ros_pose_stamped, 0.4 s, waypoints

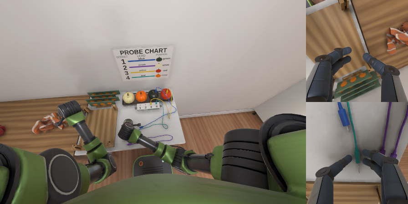R 364 144 897, 2 4 -100, -99 -10 -2, 22, tips 0 -20 145, 12 19 147, -12 19 146. L 419 493 1044, 0 20 -98, 45 88 18, 26, tips 0 22 145, 12 -21 147, -12 -21 147. Base. Camera 102 -5 1701, 54 -5 -84, -10 -100 0
right_pose: {position: {x: 0.3637, y: 0.1440, z: 0.8972}, orientation: {x: -0.741, y: 0.671, z: 0.004, w: 0.020}}
right_gripper: {position: 0.0215}
right_thumb: {thumb_x: 0.0000, thumb_y: -0.0195, thumb_z: 0.1453}
right_index: {index_x: 0.0115, index_y: 0.0190, index_z: 0.1465}
right_middle: {middle_x: -0.0115, middle_y: 0.0192, middle_z: 0.1462}
left_pose: {position: {x: 0.4192, y: 0.4929, z: 1.0437}, orientation: {x: -0.229, y: -0.968, z: -0.098, w: 0.024}}
left_gripper: {position: 0.0256}
left_thumb: {thumb_x: 0.0000, thumb_y: 0.0221, thumb_z: 0.1453}
left_index: {index_x: 0.0115, index_y: -0.0206, index_z: 0.1468}
left_middle: {middle_x: -0.0115, middle_y: -0.0206, middle_z: 0.1468}
base: {forward: 0.0000, left: 0.0000, turn_left: 0.000}

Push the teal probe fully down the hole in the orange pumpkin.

right_pose: {position: {x: 0.3645, y: 0.1448, z: 0.8748}, orientation: {x: -0.745, y: 0.666, z: 0.001, w: 0.023}}
right_gripper: {position: 0.0122}
right_thumb: {thumb_x: 0.0000, thumb_y: -0.0140, thumb_z: 0.1453}
right_index: {index_x: 0.0115, index_y: 0.0140, index_z: 0.1465}
right_middle: {middle_x: -0.0115, middle_y: 0.0152, middle_z: 0.1462}
left_pose: {position: {x: 0.4195, y: 0.4928, z: 1.0437}, orientation: {x: -0.229, y: -0.968, z: -0.099, w: 0.024}}
left_thumb: {thumb_x: 0.0000, thumb_y: 0.0216, thumb_z: 0.1461}
left_index: {index_x: 0.0115, index_y: -0.0209, index_z: 0.1469}
left_middle: {middle_x: -0.0115, middle_y: -0.0209, middle_z: 0.1469}
